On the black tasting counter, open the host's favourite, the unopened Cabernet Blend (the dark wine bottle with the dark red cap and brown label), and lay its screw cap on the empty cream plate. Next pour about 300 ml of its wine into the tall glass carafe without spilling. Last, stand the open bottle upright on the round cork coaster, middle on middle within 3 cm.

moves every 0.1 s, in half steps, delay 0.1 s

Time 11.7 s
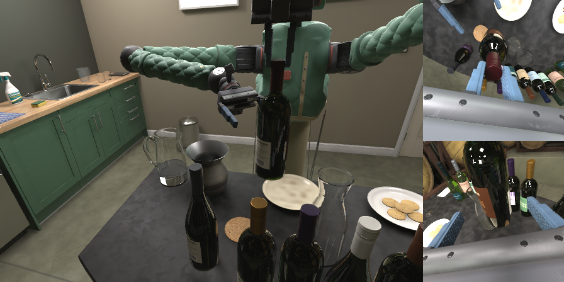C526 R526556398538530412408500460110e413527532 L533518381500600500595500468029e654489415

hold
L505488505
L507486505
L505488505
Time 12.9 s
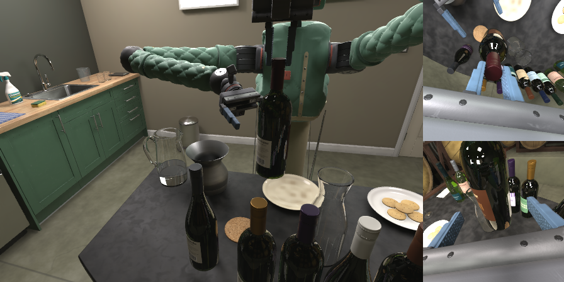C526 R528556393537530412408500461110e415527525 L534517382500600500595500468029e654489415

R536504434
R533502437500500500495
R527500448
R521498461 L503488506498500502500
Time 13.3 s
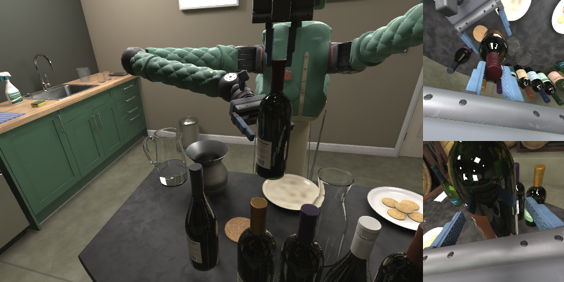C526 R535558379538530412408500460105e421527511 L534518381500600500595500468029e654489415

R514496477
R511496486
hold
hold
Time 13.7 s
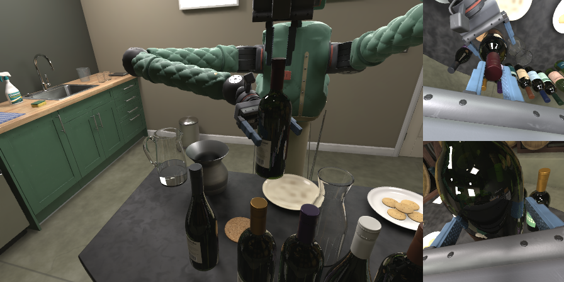C526 R537558375538530412408500461105e423527507 L534517382499600500595501468029e655489415

R502496502500500500460
R504496501500500500460 L503490504500500500500
R505496503500500500460
hold
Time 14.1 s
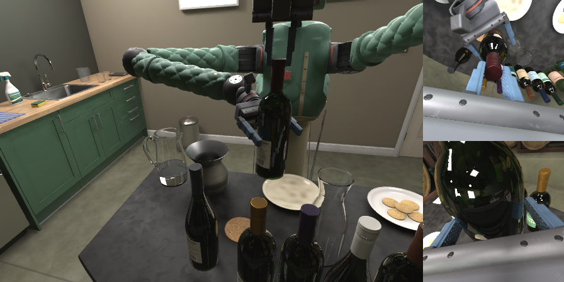C526 R537558375538530412408500461084e423527507 L534517381500600500595500468029e654489415

R503496504500500500460
R505496503498500500490
R504496501498500500490 L504492501
R504498501500500500490
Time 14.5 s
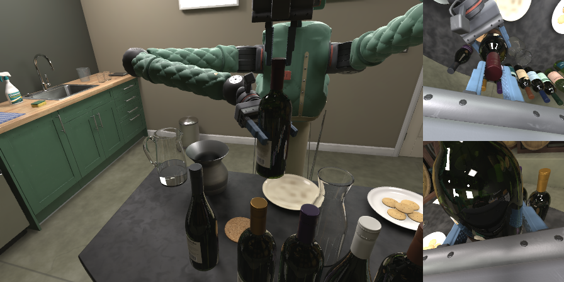C526 R537558375538530412408500461075e423527507 L534517382500600500595500468029e654488415

hold
hold
L503490504
hold
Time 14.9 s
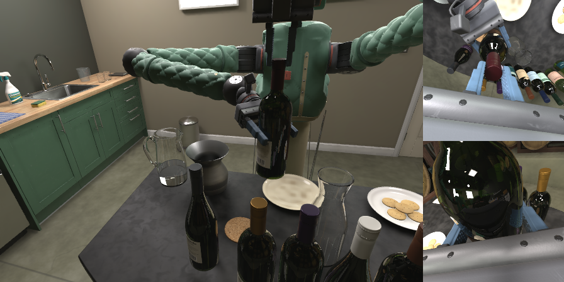C526 R537558375538530412408500460075e423527507 L534517381500600500595500467029e654489415

R503496504
hold
hold
L504490501498476502500e484502499
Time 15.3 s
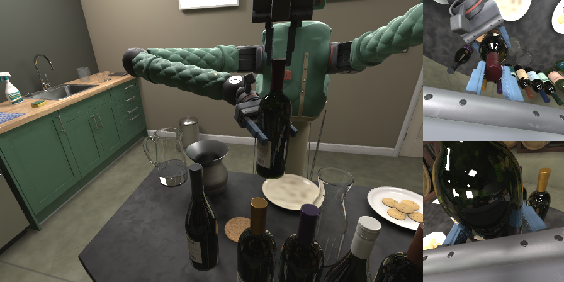C526 R537558375538530412408500460075e423527507 L534517382500600500595500467029e654489415

L502490502498450502500e486496503
L503490504500422502500e485488505
L503490504500400502500e483482507
L503488504498394502500e485482509
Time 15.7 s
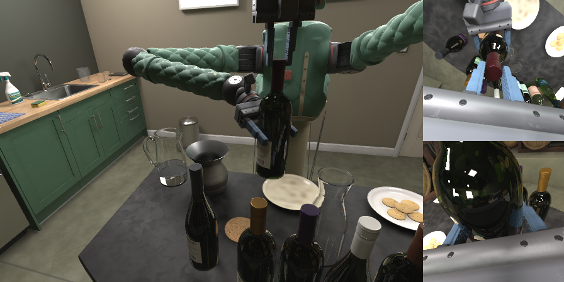C526 R537558375538530412408500460075e423527507 L534517382500600500598500521029e655484417

L504490501500394502500e483482509
L504490501500392502500e482480510
L504488501498392502500e482480510
L503490504498392500500e480478512
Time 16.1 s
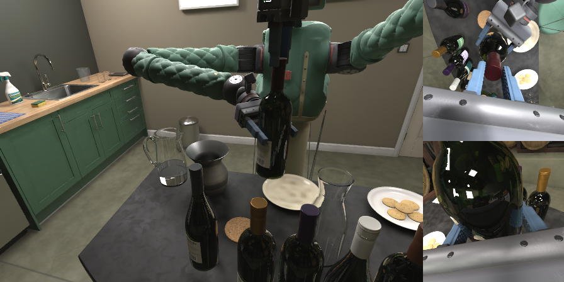C526 R537558375538530412408499460075e423527507 L534517382499600500552500585029e655478420

L502490502500390502500e478478512
L502490502500392502500e478478512
L505490503498392502500e480478512
L505490503498394500500e476476515
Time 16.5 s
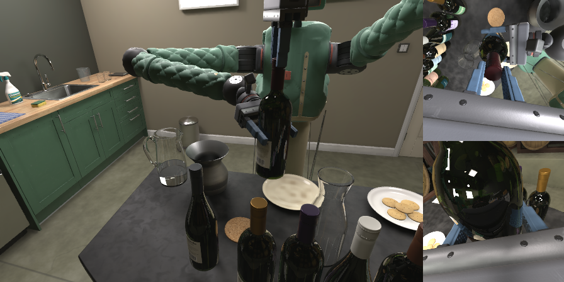C526 R537558375538529412408499460075e423527507 L534517382499600500473500596029e655471424

L505490503500392502500e472476516
L504490501500390502500e473474517
L504490501500390502500e470476516
L505490503500394502500e469478516
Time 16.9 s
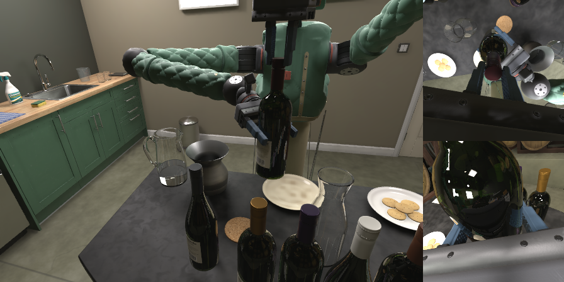C526 R537558375538530412408500460075e423527507 L534517381499600500411499546029e653462430

L503490504500394502500e467478517
L503490504500394502500e465476519
L503490504500392502500e463476521
L505490503500390502500e464476523
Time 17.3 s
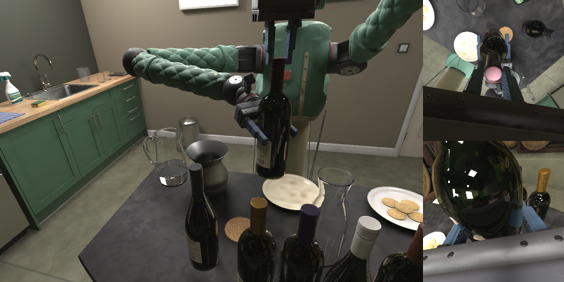C526 R536558375538530412408500461075e423527507 L534517381499600500406499467029e650454437

L505490503500392502500e459478522
L504490501500392502500e458478524
L504490501500394502500e457484519
L503490504500402502500e476510490
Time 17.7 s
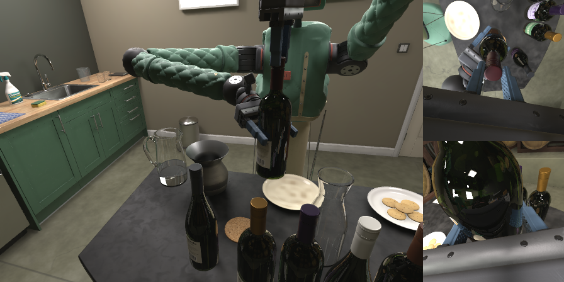C526 R537558375538530412408501460075e423527507 L534517381499600500459500409029e646446445

L503490504500416502500e495538462
L506494499500448500500e492542461
L506500499500482500500
hold
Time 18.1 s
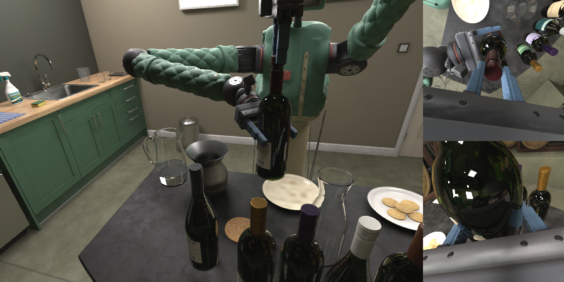C526 R537559374538530412408501461075e423527507 L534516381499600500499500400029e648449441

hold
L503486506
L507474505
L519464502500504500500
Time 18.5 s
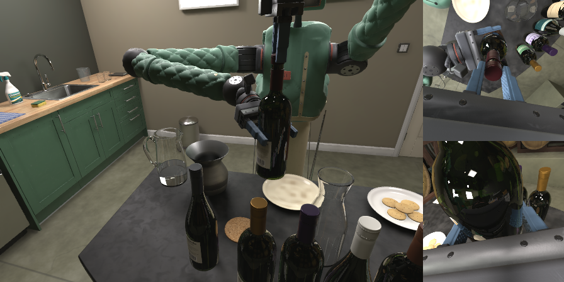C526 R536558375538530412408501461075e423527507 L534514382499600499498499400029e648448442

L533468502500510500500
L555504502500518500500e527516483
L574544504500524500500e548524474
L578566505500524500500e555534467
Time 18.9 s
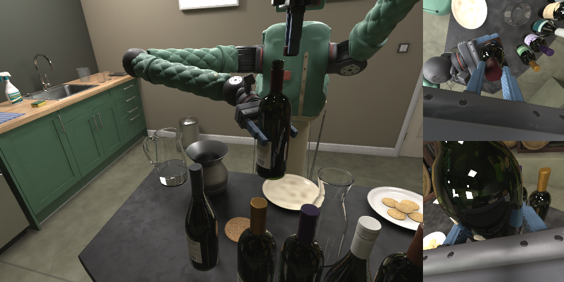C526 R537558375538530412408501461075e423528507 L544515382499600499486499401029e659448441

L576570506500524500500e552540465
L574572506500526500500e551542468
L574572506500526500500e551544470
L574572506500524500500e551544470
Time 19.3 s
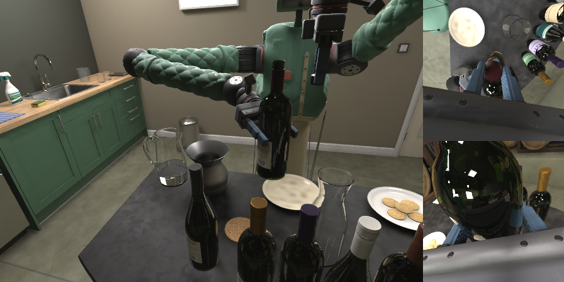C526 R537558375538530412408501461075e423528507 L561532383499600499467499406029e675454438

L576572506500524500500e552546472
L576570506500526500500e550548472
L574572506500526500500e556570465
L567578511500526500500e557586456
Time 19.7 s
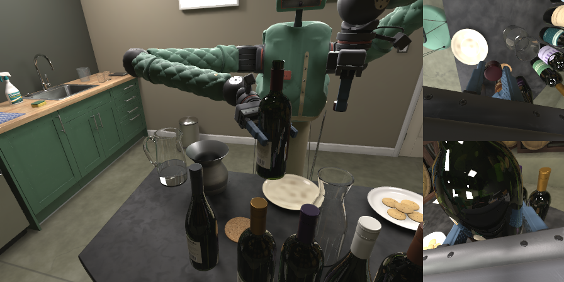C526 R537558375538530412408500461075e423528507 L577548383499600499449499414029e691464434

L554584518500528500500e544576463
L534588530500530500500e521558470
L515590544500532500500e498550470
L492586553500532500500e479544467
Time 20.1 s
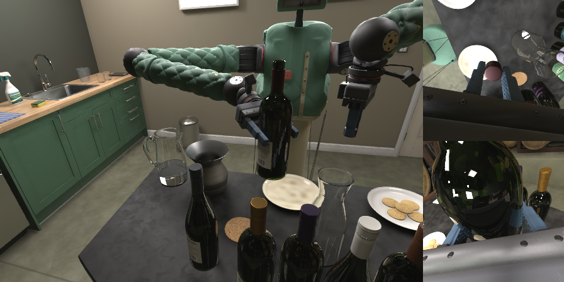C526 R537558374538530412408500461075e423528507 L584568389499600500431499428029e700475429

L476580556500530500500e465540466
L471582559500530500500e452542462
L468580557500530500500e448542463
L468580557500530502500e446544464
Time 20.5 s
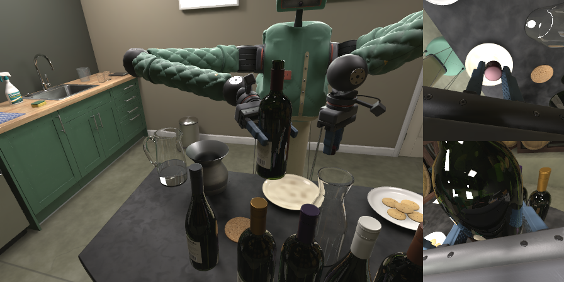C526 R537558375538530412408501461075e423528507 L578587401500600500416500446029e693482423

L470580557500528502500e444546464
L472580556498528500500e440548465
L472584554498528500500e436550465
L475586548500524502500e439556467
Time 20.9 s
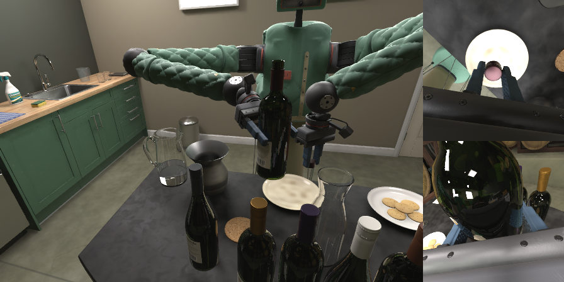C526 R537558375538530412408501461075e423528507 L571606413500600499406499465029e682489417

L479588539500520502500e441558469
L488588525500514500500e453572468
L496584513e477602466
L501572506e490594471
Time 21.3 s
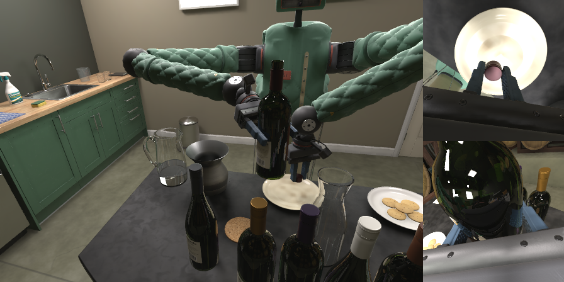C526 R536558375538530412408501461075e423528507 L567625418500600500403500476029e675503411

L505552503e484564483
L503532504e482540489
L501516504e487524494
L503506504e489518496
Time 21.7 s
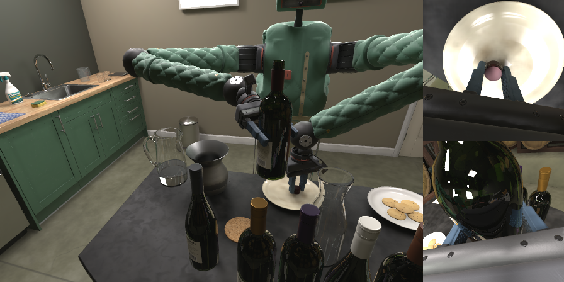C526 R537558375538530412408500461075e423528507 L567634419499600500403499475029e673510409

R503492504 L502500502e491518496
Le493512497
hold
hold
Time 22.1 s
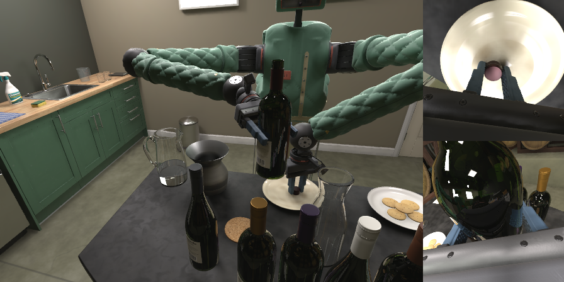C526 R537558375538530412408501461075e423528507 L567635419499600500403499475029e674511409

L502492502
hold
hold
hold
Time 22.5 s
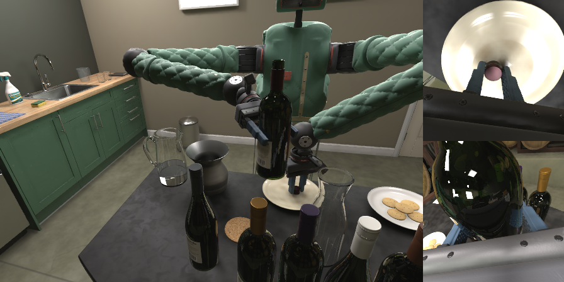C526 R537558375538530412408500461075e423528507 L567634419499600500403499475029e674510409

L502502502500500500521
hold
hold
hold
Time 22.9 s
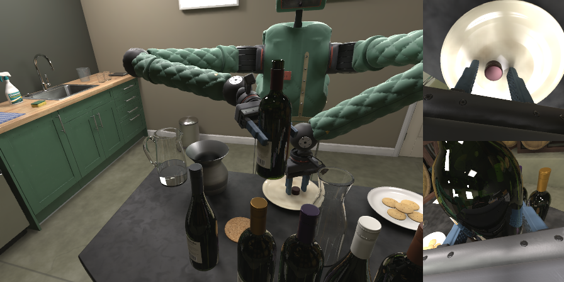C526 R537558375538530412408501461075e423528507 L567635418500600500403499475050e673511409

L503496504500500500503
R503496504500502502500 L503492504
R500500502499504504500 L502482502500500500509
R498506500499508506500 L504460501
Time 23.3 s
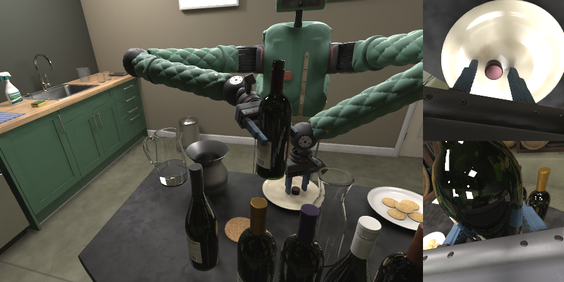C526 R536559374536530412408499462075e423528507 L567633419500600500403500475062e674510409

R496512499500514508500 L504438501500502502512e512478508
R496518499500518512500 L514418497497502507500e536464516
R491524498501522514500 L527404493496504511510e565464522
R489530496501526516500 L542402488493506518500e597476528
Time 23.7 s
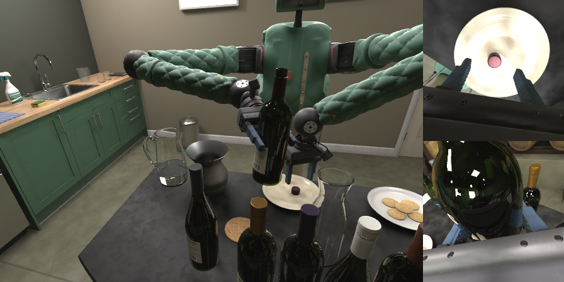C526 R534564373522532408404491474075e425530503 L570617418495600498403495477084e684501413

R487534494501530518500 L556408483490510524509e623488537
R487536494500532520500 L563412480489512529500e639498546
R487536496500530520500 L565414479490510531509e637510553
R485534497501530518500 L563416480489510529500e635520557
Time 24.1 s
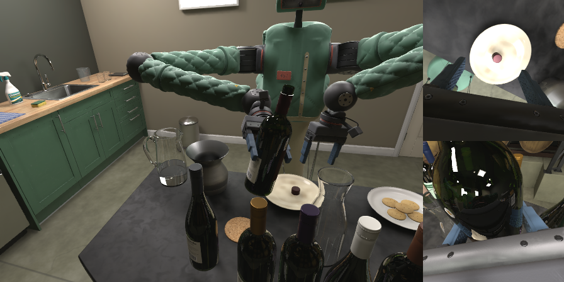C526 R531573372496534406403477496075e431531494 L583597413474596492405473486102e714498425

R483534497501530518500 L560418482489510529506e624528562
R481536498500530520500 L554422483491510526500
R482534499500530520500 L544436487492508520500
R482534499502530520500 L529454492494506513500
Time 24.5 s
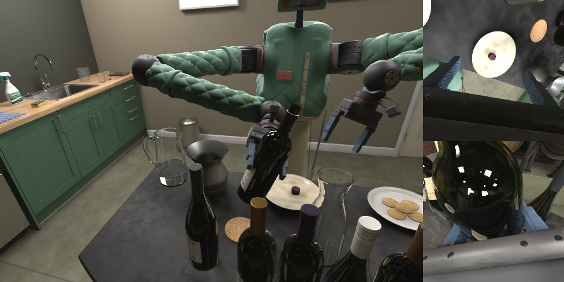C526 R527582371471532410409463517075e438534484 L595582409456589487411455495108e740504439

R484532499502528522500 L515470495498504509500
R486528501503526526500 L506486499499502504500
R488522500505522527500 L500494502
R494514501508516529500
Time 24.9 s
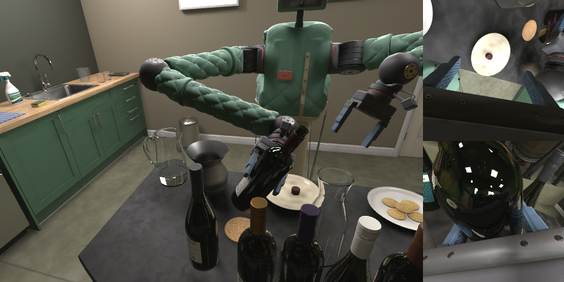C526 R524589370449526418422447532075e448535474 L597578408452587487413451497108e745506442

R498504502510510531500
R501494504512506532500
R499488504515502534500
R497482505516500531500
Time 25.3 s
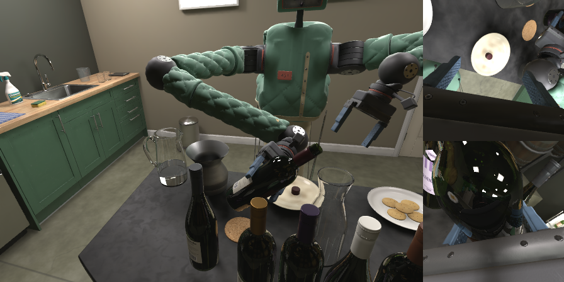C526 R525590370440520423439427529075e455531468 L597578408452587487413451497108e745506443

R493474505516500531500
R491468506516500531500
R489466506514500530500e522456490
R489468508512500528500
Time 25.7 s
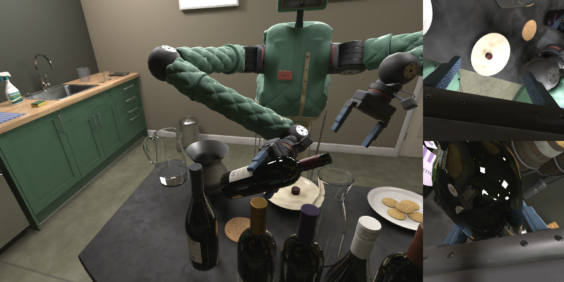C526 R523585370436514425457412520075e459521467 L597578408452587487413451497108e745506442

R491468508511500524500
R493474507510500518500
R493478505507500515500
R495484505504500511500
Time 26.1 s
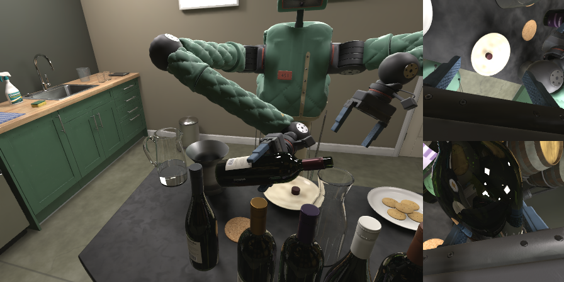C526 R521581371434509425471405514075e461514467 L597578408452587487413451497108e745506442

R497488505503500506500
R499490504503500504500
hold
hold
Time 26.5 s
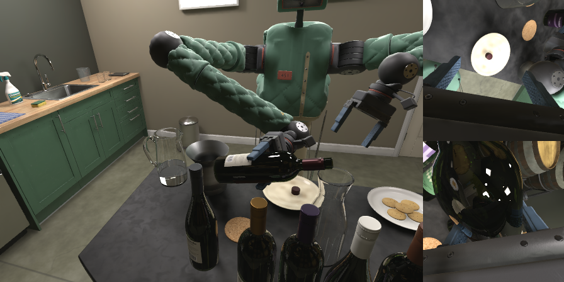C526 R521580371434509426474404512075e461513467 L597578408452587487413451497108e745506442

hold
hold
hold
L495498505
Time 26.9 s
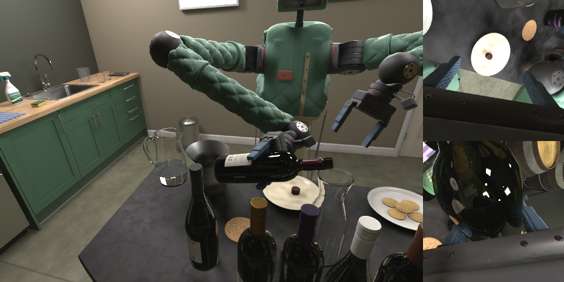C526 R521580371434509426474404512075e461513467 L597578408452587487413451497108e745506442

hold
L496496503
L496496503
hold
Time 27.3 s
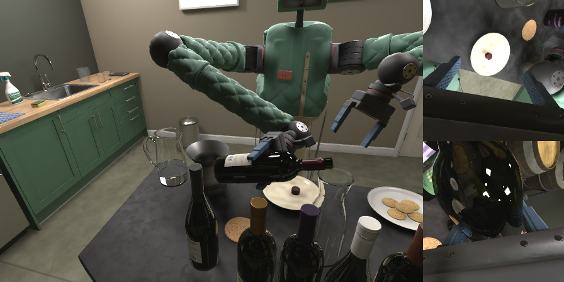C526 R521580371434509426474404512075e461513467 L597578408452587487413451497108e744506442

hold
R495486505501500506500
R493480507504500511500
R493476507507500513500
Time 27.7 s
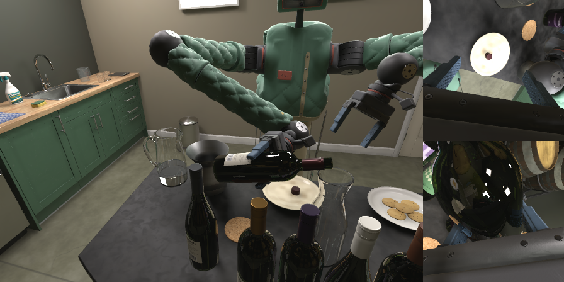C526 R520578372434507426477403511075e461511467 L596578408452587487413451497108e744506442

R493476505507502513500
R493476505507502513500
R495478505507500513500
R497480505504498511500
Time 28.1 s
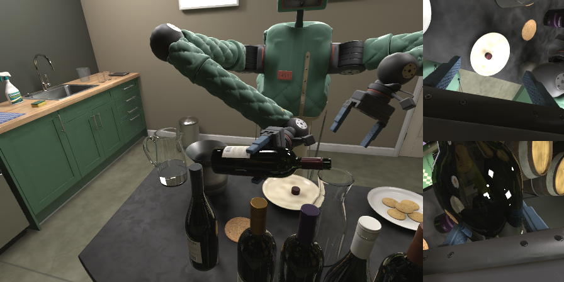C526 R519575372433504426486401506075e462507468 L597578408452587487413451497108e744506442

R497484505503500507500
R497486505503500506500
R497486505503500506500
hold
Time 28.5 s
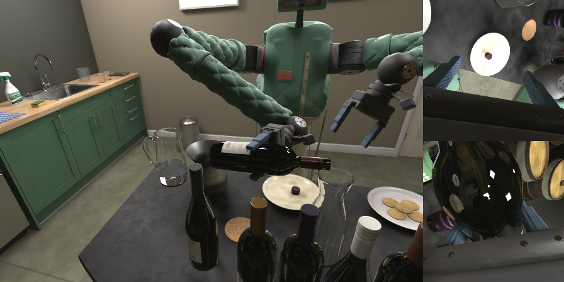C526 R519573373433503426491400504075e463504468 L596578408452587487413451497108e744506442

R498490502500500502500
R498492502500500502500
hold
R499494504500500502500
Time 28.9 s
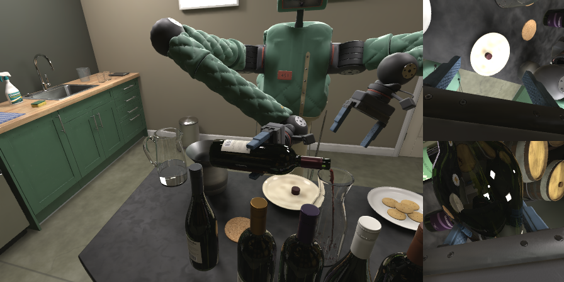C526 R519572372433503426492400504075e463504468 L596578408452587487413451497108e744506442

R499492504
R499492504500500502500
hold
hold
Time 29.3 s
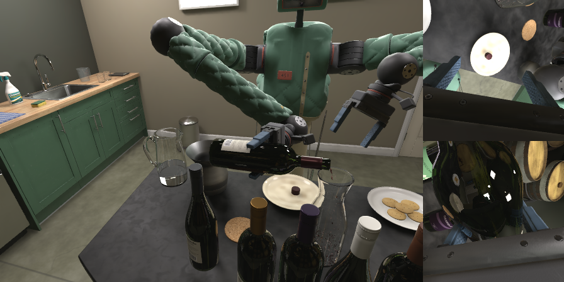C526 R519572373433502426493400504075e463504468 L596578408452587487413451497108e744506442

R498492502
R498492502500500502500
hold
R499492504
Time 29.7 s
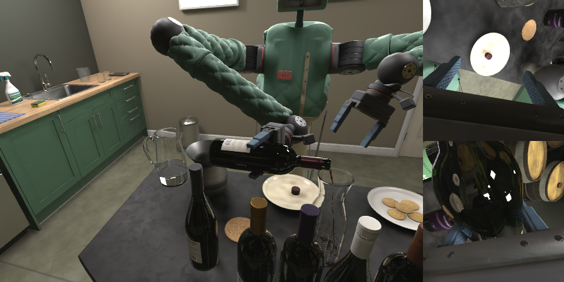C526 R519572373433502426493400504075e463503468 L596578408452587487413451497108e744506442

hold
R499492504500500502500
hold
hold
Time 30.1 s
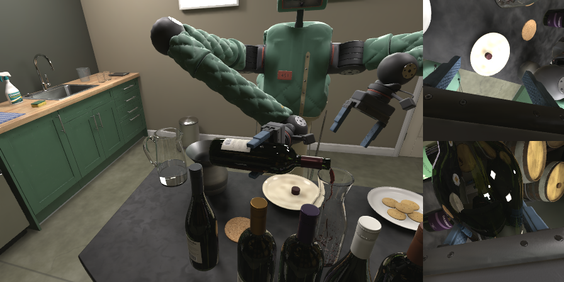C526 R519572373433502426494400504075e463503468 L596578408452587487413451497108e744506442

hold
hold
hold
hold
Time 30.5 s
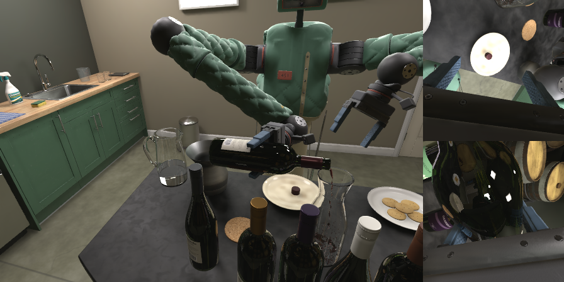C526 R519572373433502426494400504075e463503468 L596578408452587487413451497108e744506442

R496492503502500502500
hold
R499492504500500502500
hold
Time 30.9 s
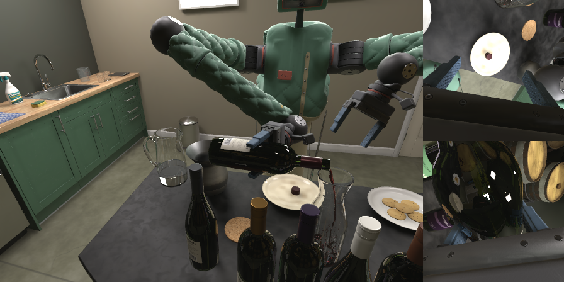C526 R519571373433502426494400503075e463503469 L596578408452587487413451497108e744506442

hold
R498492502
R498492502500500502500
hold
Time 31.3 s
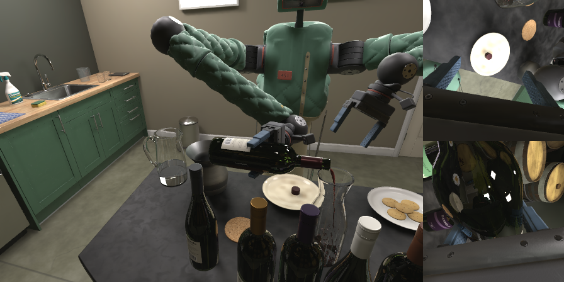C526 R519571373433501426495400503075e464502468 L596578408452587487413451497108e744506442

R499492504
hold
hold
hold
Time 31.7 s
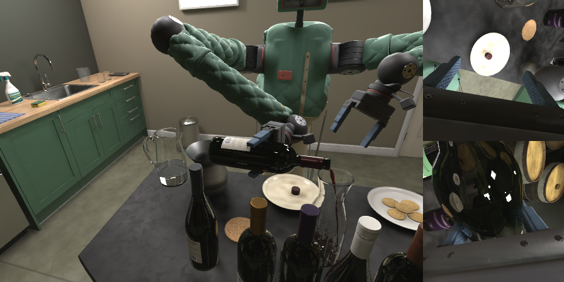C526 R519571373433501426495400503075e464502469 L596578408452587487413451497108e744506442

hold
hold
hold
hold
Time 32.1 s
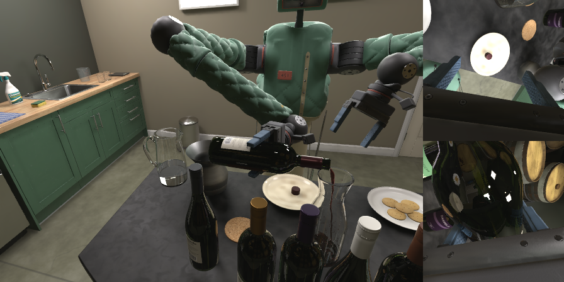C526 R519571373433501426495400503075e464502469 L596578408452587487413451497108e744506442

R499492504500500502500
hold
R498492502
hold
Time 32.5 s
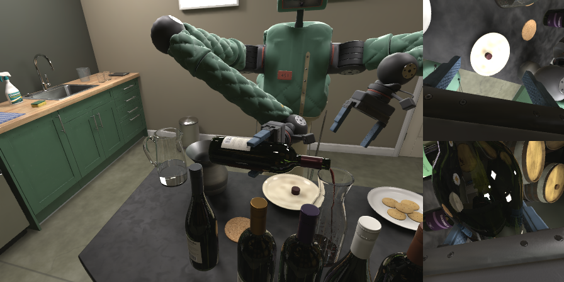C526 R519571373433501426495400503075e464502469 L596578408452587487413451497108e744506442

R498492502502500502500
hold
hold
hold
